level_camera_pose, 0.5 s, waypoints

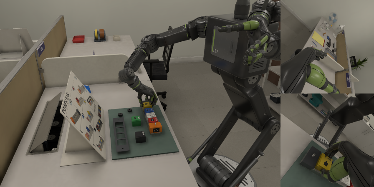R 28 669 1170, 2 100 1, 98 -2 18, 38, tips 15 22 124, 24 76 125, 5 76 125, -10 43 56, -22 42 51. L 255 177 650, -92 14 -37, -39 -34 86, 96, tips 15 12 123, 21 -106 124, 4 -106 125, -13 -107 122, -28 -104 102. Base. Camera 734, -1 46 89, 100 1 0
R507667542502600501598498518038t500500500i500500500m500500500r500500500l500500500 L564544412408514463461466586096t500500500i500500500m500500500r500500500l500500500 B500500500

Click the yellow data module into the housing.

R507673543502600501598498518023t503536486i498480495m500482494l501499501 L564544412408514463461467586096
